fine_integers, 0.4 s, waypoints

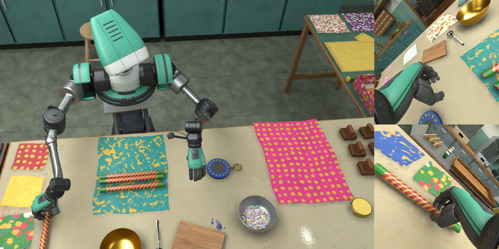R 686 -407 889, 1 0 -100, 0 -100 0, 18, tips 17 31 124, 22 65 125, 4 64 125, -13 61 121, -27 61 110. L 642 238 969, -1 0 -100, -99 11 1, 33, tips 15 -23 124, 21 -70 126, 4 -71 125, -13 -71 122, -27 -74 109. Base. Camera 1478 26 2270, -65 14 -75, 20 98 1
68612,-40681,88927,-31382,-63,-105,1800,1652,3124,12373,2160,6471,12518,403,6376,12538,-1258,6129,12104,-2724,6070,10952,64248,23803,96925,21004,-23339,-104,3265,1537,-2275,12431,2079,-7029,12561,393,-7051,12506,-1263,-7108,12152,-2724,-7350,10920,0,0,0

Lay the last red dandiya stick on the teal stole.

66296,-38345,93475,-31377,-861,-110,305,1713,5833,11262,2065,4772,11920,481,5455,12115,-1249,5835,12052,-2717,6065,10953,64199,23816,96962,21006,-23341,-97,3267,1536,-2232,12432,2076,-7035,12559,396,-7058,12502,-1262,-7088,12150,-2714,-7348,10922,0,23,2
